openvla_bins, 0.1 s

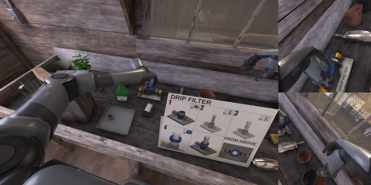R 501 -88 499, 0 67 74, -10 -73 67, 55, tips 17 11 124, 27 83 125, 6 83 125, -16 83 121. L 80 -50 784, 0 68 73, -75 48 -45, 48, tips 17 -15 124, 27 -80 125, 6 -80 125, -15 -72 121. Base. Head 16 47. Camera 629, 0 -68 -73

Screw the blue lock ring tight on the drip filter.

128 128 128 128 128 128 148 128 128 128 128 128 128 128 128 128 128 128 128 128 128 128 128 147 149 88 128 128 128 128 128 128 128 128 128 128 128 128 128 128 128 128 128
